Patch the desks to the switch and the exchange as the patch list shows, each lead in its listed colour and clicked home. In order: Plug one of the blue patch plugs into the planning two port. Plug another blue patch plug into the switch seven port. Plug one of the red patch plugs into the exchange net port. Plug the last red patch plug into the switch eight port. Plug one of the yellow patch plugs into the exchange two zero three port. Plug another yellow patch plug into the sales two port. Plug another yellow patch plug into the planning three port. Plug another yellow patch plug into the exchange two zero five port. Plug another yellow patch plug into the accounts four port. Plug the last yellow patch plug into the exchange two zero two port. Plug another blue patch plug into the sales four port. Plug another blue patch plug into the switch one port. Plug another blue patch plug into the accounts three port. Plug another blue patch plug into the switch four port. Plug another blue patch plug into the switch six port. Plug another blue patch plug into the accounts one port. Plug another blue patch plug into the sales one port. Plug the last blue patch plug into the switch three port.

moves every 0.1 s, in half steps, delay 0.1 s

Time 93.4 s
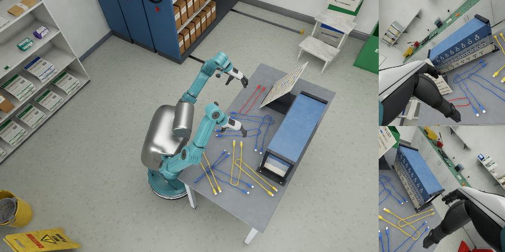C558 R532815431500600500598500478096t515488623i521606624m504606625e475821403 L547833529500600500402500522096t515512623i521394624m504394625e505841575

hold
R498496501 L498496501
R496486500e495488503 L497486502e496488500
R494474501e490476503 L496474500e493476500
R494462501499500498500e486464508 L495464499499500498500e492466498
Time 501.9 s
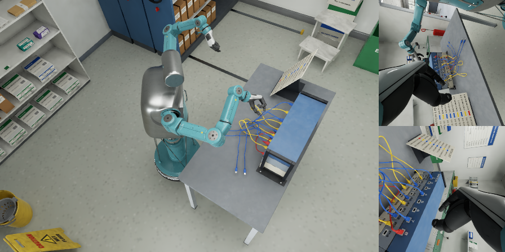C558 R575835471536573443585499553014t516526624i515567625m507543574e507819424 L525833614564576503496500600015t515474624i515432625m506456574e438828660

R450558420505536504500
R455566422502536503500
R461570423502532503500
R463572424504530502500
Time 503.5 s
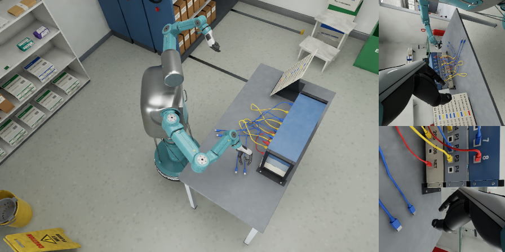C558 R555906422492579440599500488014t516526624i515567625m507543574e486846403 L525833614564577503496500600015t515474624i515432625m506456574e438828660

R507568489
R508556493
R505532497
R502512499
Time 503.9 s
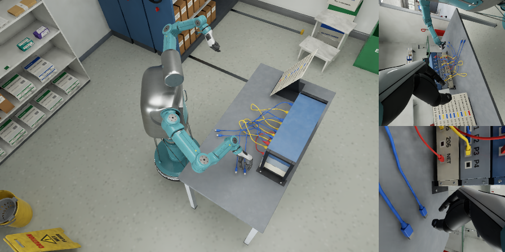C558 R557918420492580440599501488014t516526624i515567625m507543574e487851405 L525833614564576503496500600015t515474624i515432625m506456574e438828660

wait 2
R500498500
hold
R500496500
hold
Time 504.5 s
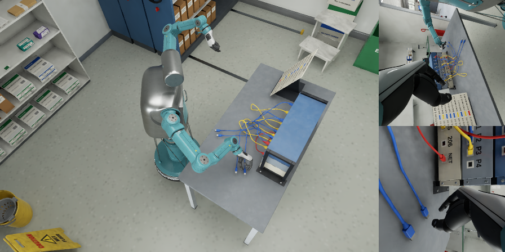C558 R557918420493580440599500488014t516526624i515567625m507543574e486851404 L525833614564576503496500600015t515474624i515432625m506456574e438828660

hold
hold
R501518506497502499500
R502534511496502500500
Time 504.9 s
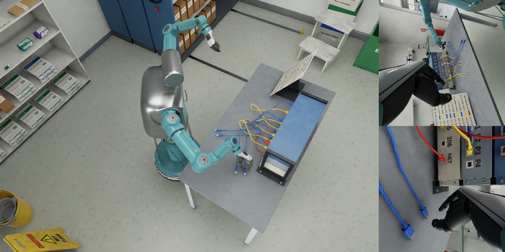C558 R557919420493579439599500488014t516526624i515567625m507543574e487852405 L525833614564576503496500600015t515474624i515432625m506456574e438828660

R501540509
R500536504
R501530502
R499524503e507504508
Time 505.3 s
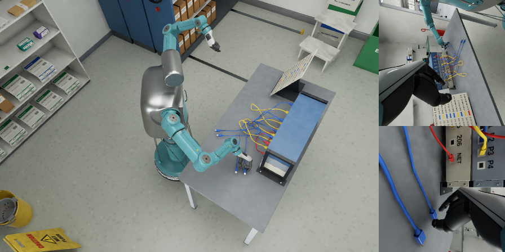C558 R557926422492578439599500487014t516526624i515567625m507543574e489856408 L525833614564576503496500600015t515474624i515432625m506456574e438828660

R500514500
R500504500
hold
hold
hold
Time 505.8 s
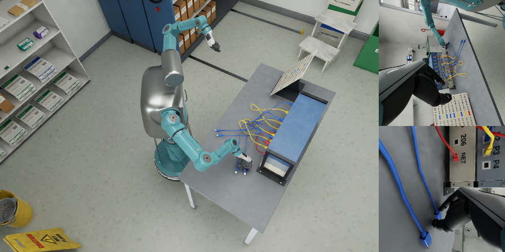C558 R557928422492578438599500488014t515526625i515567625m507543574e489856409 L525833614564576503496500600015t515474624i515432625m506456574e438828660

hold
Rt500500501
R500502500t500502500i500497500
Rt500504499i500496499m500501498
Rt501500500i499500500m500501501
R499502498t500499500i500502500
hold
Rt500503500i500496500
R500502500i500496500
hold
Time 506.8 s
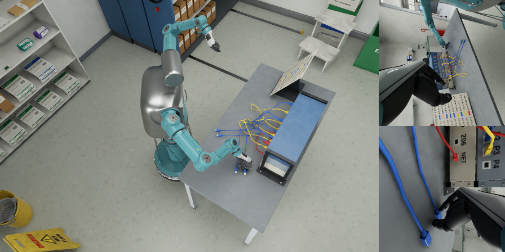C558 R557928422492578438599500488012t515528624i515566625m507544574e489856409 L525833614564576503496500600015t515474624i515432625m506456574e438828660

Rt501504500i501495500
Ri501495500
Ri501494500
Rt500503501i501493500
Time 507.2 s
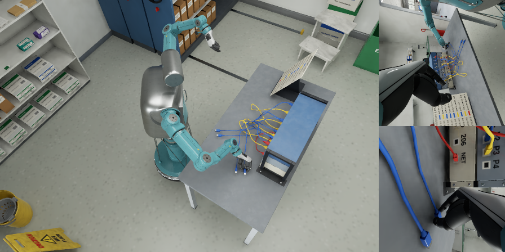C558 R557928422492578438599500487006t515533624i515563626m507544574e489856409 L525833614564576503496500600015t515474624i515432625m506456574e438828660

Rt500503500i501493499
Rt500499500i501495499
Rt501510496i502487495m500500498
Rt502520492i504478491m500500497
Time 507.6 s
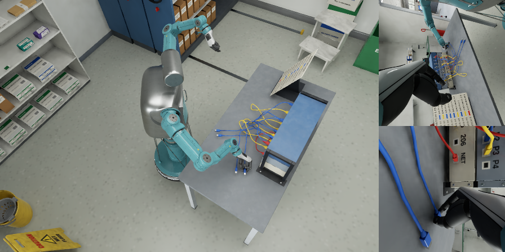C558 R557928422493578438599500488005t515532625i515560626m507544575e489856409 L525833614564576503496500600015t515474624i515432625m506456574e438828660

Rt503529488i505472487
Rm500500497
Rt503527489m500500497
Rm500500497
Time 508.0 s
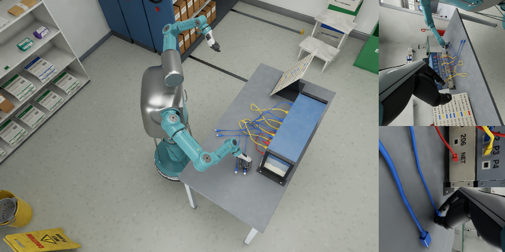C558 R557928421492578438599500487002t515535624i516558626m507544571e489856409 L525833614564576503496500600015t515474624i515432625m506456574e438828660

Rt504526489i505472487m500500497
hold
Rm500500497
hold
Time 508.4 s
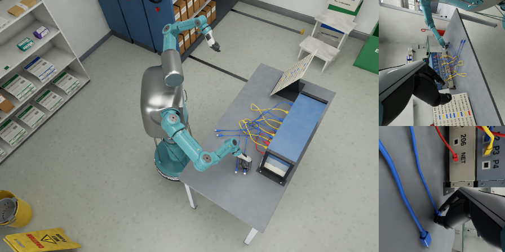C558 R557928422492578438599500487002t515535624i516558626m507544567e489856409 L525833614564576503496500600015t515474624i515432625m506456574e438828660

hold
R498490501m500500497
R499470503
R503446505t504524490i505475489m500500497
R502430508t503516494i503483493m500501498
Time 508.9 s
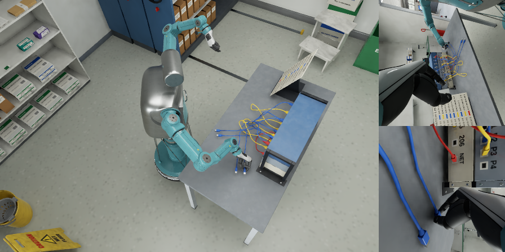C558 R557924422492578438599500488002t515535624i516558626m507544564e489853407 L525833614564577503496500600015t515474624i515432625m506456574e438828660

R502418511t502511496i502487495
R502408511
R502400515t502514495i503486495e502460492
R503396517500500500500t502517494i503484494e506458494
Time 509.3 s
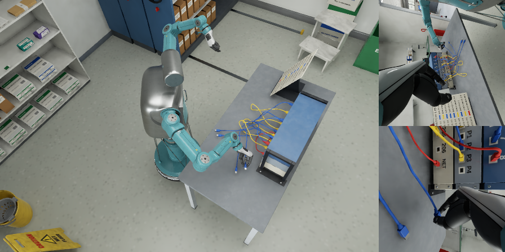C558 R557906424493579439599500488003t516534624i516558625m507545562e488846405 L525833614564576503496500600015t515474624i515432625m506456574e438828660

R502394520500496500500t502520493i503481492e504460495
R502396524500492500500t502522492i503478491e506464499
R503396529500490500500t503525490i505476489e507464500
R503398533498486501500t503523491i504477490e513464506
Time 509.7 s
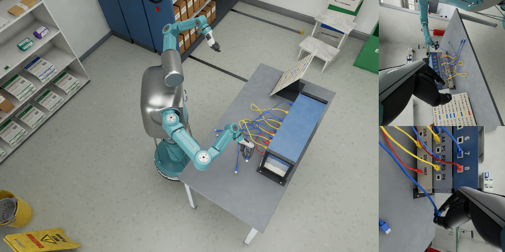C558 R558883429496579439600499492003t516535624i517558626m507545562e489838404 L525833614564576503496500600015t515474624i515432625m506456574e438828660

R502400540498482501500t502515495i501484494e514462508
R503404549501478502500t502512497i502488496
R503416558501472502500t502512496
R504432567500468500500
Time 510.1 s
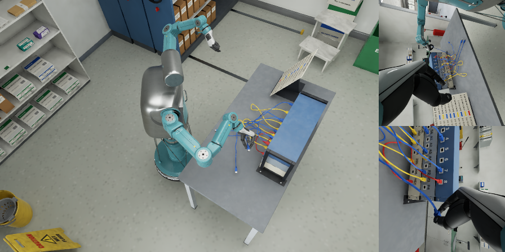C558 R559862438504579439600500507003t516534624i516559626m507545562e493831406 L525833614564576503496500600015t515474624i515432625m506456574e438828660

R507450572502464499500
R509464571502462499500
R509478568500462500500
R510488566500464500500
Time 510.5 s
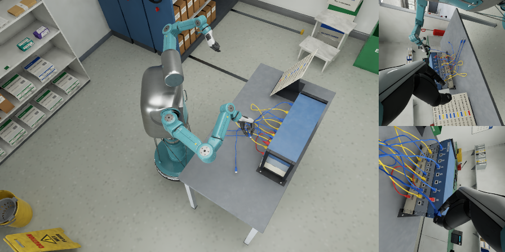C558 R560853453520579442594500533003t516534624i516559626m507545562e496828410 L525833614564576503496500600015t515474624i515432625m506456574e438828660

R515496563501464502500e511492512
R519506561501462502500
R521516561502462499500t502514496i502486495
R526530561503462501500t502517494i503483493
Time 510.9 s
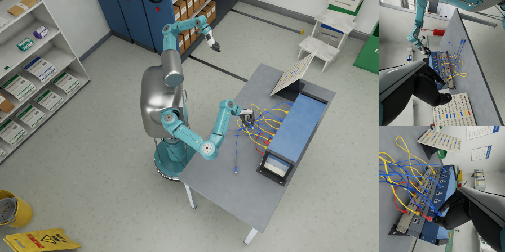C558 R564852467535579449582500557003t516534624i516559626m507545562e499828413 L525833614564576503496500600015t515474624i515432625m506456574e438828660

R536538555503462501500t502512496i502487496
R551550545500462500500t502515495i503485495
R563556526500468500500t502518493i503482493
R575556503502478499500t502521492i503479491
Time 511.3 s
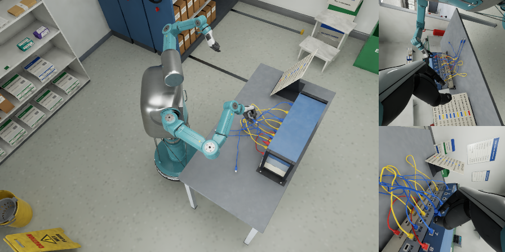C558 R574861478547579461564501577003t516534624i516559626m507545562e502834416 L525833614564576503496500600015t515474624i515432625m506456574e438828660

R576552484502488499500t503523491i504476490
R570546474t503525489i505474488
R561538470t503527488i505473487
R552530470
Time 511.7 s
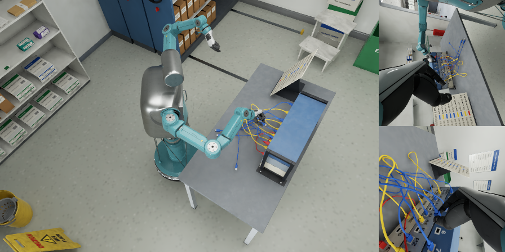C558 R589871476549580465557500582002t516535624i516558626m507545562e505838420 L525833614564576503496500600015t515474624i515432625m506456574e438828660

R544524472t503526489
R536520475
R524514482t503523491i503475489
Rt502516494i502482493
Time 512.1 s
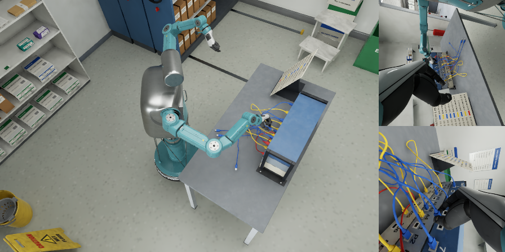C558 R598876470549580465558500582002t516535624i517558626m507545562e506840422 L525833614564576503496500600015t515474624i515432625m506456574e438828660

R502500499t502511496i501487495
hold
hold
hold
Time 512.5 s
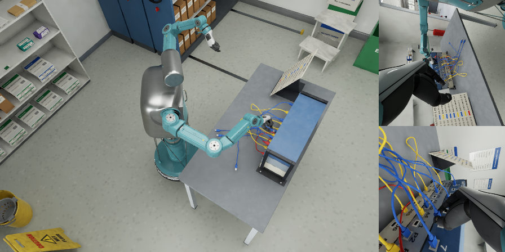C558 R599877470550580465558500582003t516534624i517559626m507545562e506840422 L525833614564576503496500600015t515474624i515432625m506456574e438828660

hold
hold
hold
R503500498503500501500e498494497
R508500498504500500500
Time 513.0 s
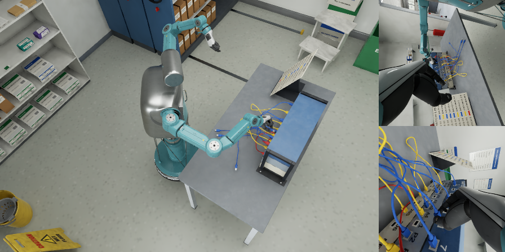C558 R599877470550580465558500582003t516534624i516559626m507545562e506840422 L525833614564576503496500600015t515474624i515432625m506456574e438828660

R510498497506498499500
R508498498507498500500
R508498493
R510500494502500499500
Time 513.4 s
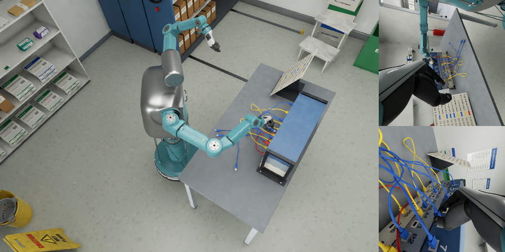C558 R600877469550581469557496582003t516534624i516559626m507545562e506840422 L525833614564576503496500600015t515474624i515432625m506456574e438828660

R510500494
R508500493
R508500493
R509500495
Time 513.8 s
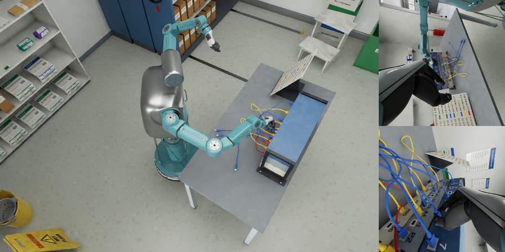C558 R602877468550581470557496582003t517534624i516559626m507545562e506840422 L525833614564576503496500600015t515474624i515432625m506456574e438828660

R509500492
R509500492t500515495i502485494
R507500492t500518494i503482493
Rt500521493i503479492
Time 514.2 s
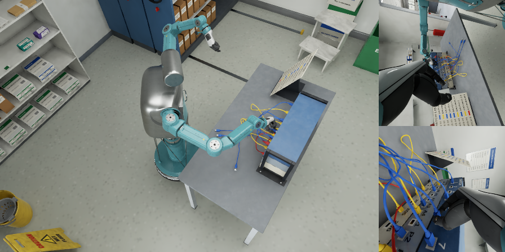C558 R603876467550581470557496582003t518534624i516558625m507545562e507840423 L525833614564576503496500600015t515474624i515432625m506456574e438828660

Rt500523491i503477490
R504502495t501525490i504474488
Rt501526489i505472487
Ri503472486
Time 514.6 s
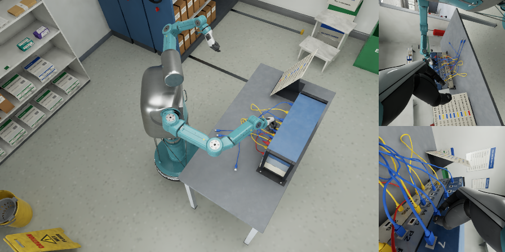C558 R604876467550581470557495582002t518535624i517559626m507545562e507840423 L525833614564576503496500600015t515474624i515432625m506456574e438828660

hold
hold
R507500489500496500500t501528488i506471486
R513500483500492500500t501529487i506470485
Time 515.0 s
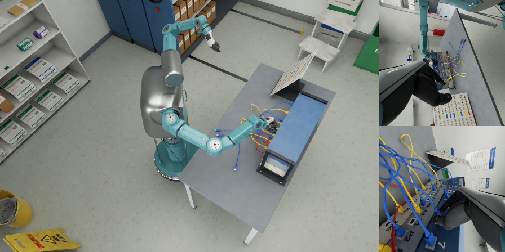C558 R604876467550581470556496582002t517535624i516558626m507545562e507840423 L525833614564576503496500600015t515474624i515432625m506456574e438828660

R519500480t501529486
R520502479499498498500
R520504479499498498500i506469484
R519504477499498498500
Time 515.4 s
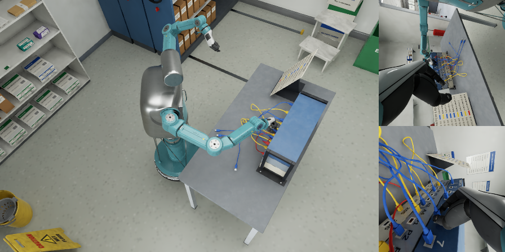C558 R605876466551581473552496585001t520536623i516558626m507545562e507840424 L524833614565576503496500600015t515474624i515432625m506456574e438828660

R520504479499502498500
R522502483499508498500
R522504483
R518506483499502498500
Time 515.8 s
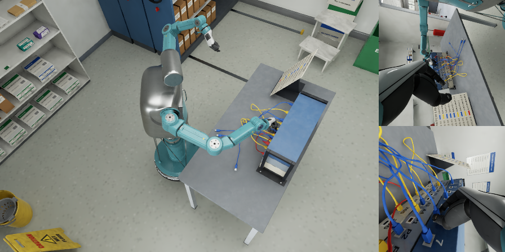C558 R605876466550582472553496584002t521535623i516558625m507545562e508839424 L524833614565576503496500600015t515474624i515432625m506456574e438828660

hold
hold
hold
hold
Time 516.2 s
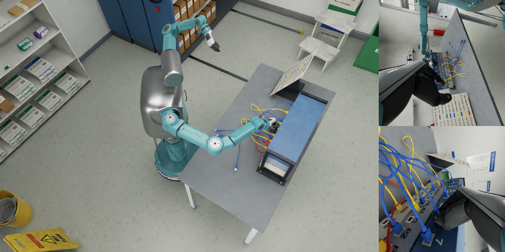C558 R606876466551582472553496585001t522536623i516558625m507545562e508839424 L524833614565576503496500600015t515474624i515432625m506456574e438828660

R506504487t498515495i502483494
R499504491t501500500i500499500
R500504493t500499500i500501500
Rt500498500i500501500
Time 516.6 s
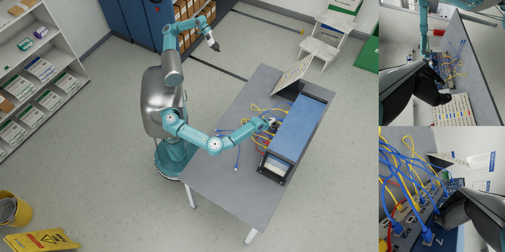C558 R605876465551581472553496585003t522535623i515560626m507545562e507840423 L525833614564576503496500600015t515474624i515432625m506456574e438828660

R501504495t500498500i501501499
R498500497t500497500i500501499
R482490508500500500500t498493500i500507499m500499504
R462476522t495494501i499507499
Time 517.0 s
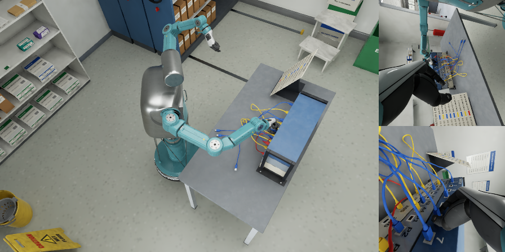C558 R605876465551581472554496584007t522532623i516563626m507545562e506839422 L525833614564577503496500600015t515474624i515432625m506456574e438828660

R446464531m500499508
R439460535t496498501i500501500e483478475
R431454533i500499501m499500506
R425448529500498500500t498500500m499500502
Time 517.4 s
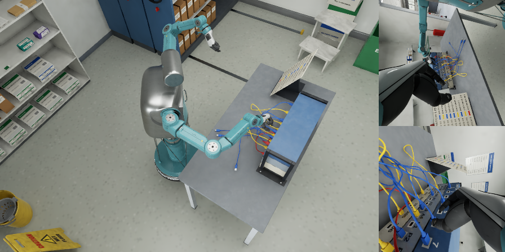C558 R593868471552581472553496584015t517527624i515569625m507544570e503835417 L525833614564576503496500600015t515474624i515432625m506456574e438828660

R423442514500490500500m500500502
R427440498497480499500t499500500m500500502
R434444482496472498500
R443446473496466498500m500500502
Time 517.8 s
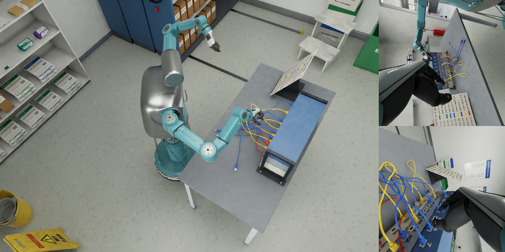C558 R578856474555580476545496589014t515527624i515568626m506544573e495831408 L525833614564576503496500600015t515474624i515432625m506456574e438828660

R450450469496464498500
R454452469496464498500
R457456469496466498500
R460458470498470497500
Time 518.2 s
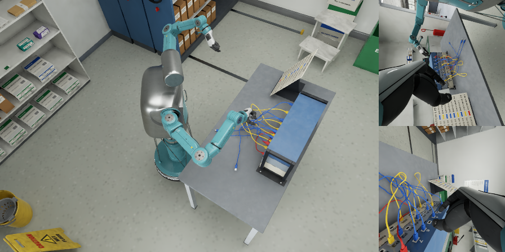C558 R567846468562578488521498598015t515526624i515568626m506544574e486829401 L525833614564576503496500600015t515474624i515432625m506456574e438828660

R461458472498472497500
R462460474499476498500
R465462476499480498500
R470468480499486498500
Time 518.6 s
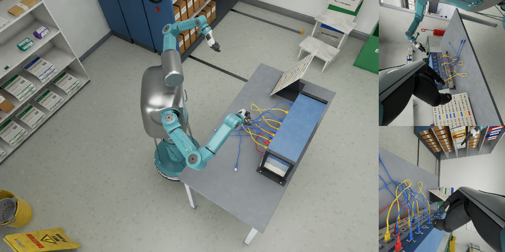C558 R559837462565576499502499600015t515526624i515568626m506544574e479828397 L525833614564576503496500600015t515474624i515432625m506456574e438828660

R481482488500492500500
hold
R500500500
hold
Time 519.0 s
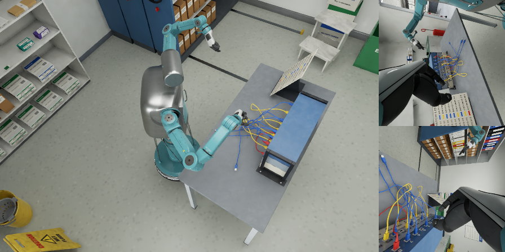C558 R556834460565576503497499600015t515526624i515568626m506544574e478828396 L525833614564576503496500600015t515474624i515432625m506456574e438828660

hold
B500499495
B501498486
B503497476
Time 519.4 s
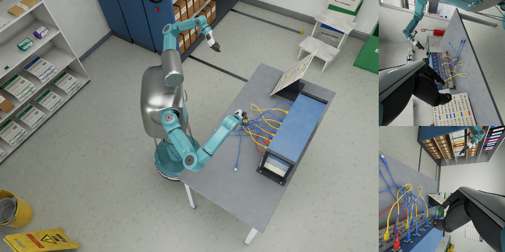C558 R555834459565576502498499600015t515526624i515568626m506544574e475828395 L526833613564576502497500600015t515474624i515432625m506456574e441828659

B504495466
B504493457
B505492449
B506492441
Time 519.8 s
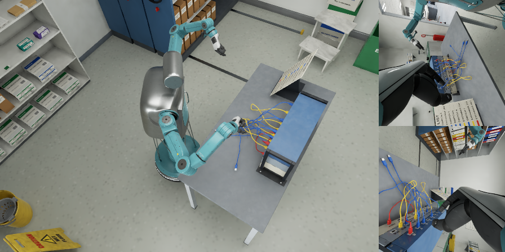C558 R548834442565576494510499600015t515526624i515568626m506544574e461828387 L537833598564577495509500600015t515474624i515432625m506456574e460828653

B506491435
B507490430
B507489426
B507488423
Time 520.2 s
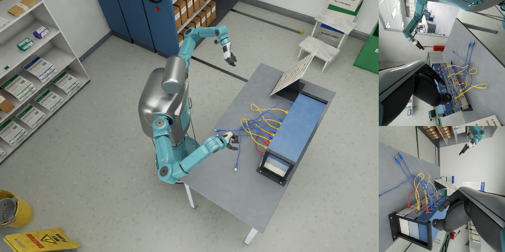C558 R532834414562576481530499595015t515526624i515568626m506544574e434828378 L553833569562577482529500596015t515474624i515432625m506456574e490828638

B507488422
B507488422
B507489423
B507489425
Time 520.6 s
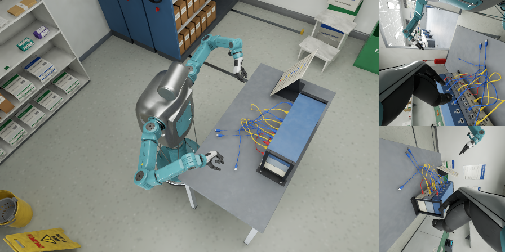C558 R505834386556576467552499585015t515526624i515568626m506544574e401828375 L563833532555577467551500586015t515474624i515432625m506456574e518828614

B507489429
B507490434
B506491440
B505492447
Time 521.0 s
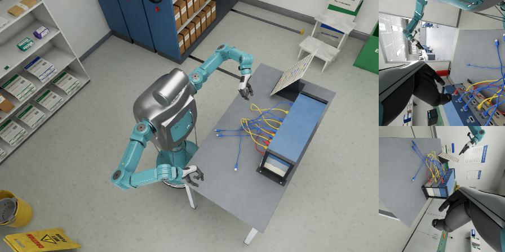C558 R477834367548576455569499572015t515526624i515568626m506544574e374828378 L565833497547577456568500573015t515474624i515432625m506456574e538828588

B504494455
B504495464
B503496473
B502498483
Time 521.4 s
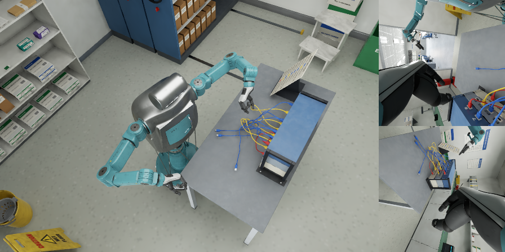C558 R458834359542576450578499563015t515526624i515568626m506544574e359828383 L562833476541577451577500564015t515474624i515432625m506456574e546828572

hold
hold
hold
hold
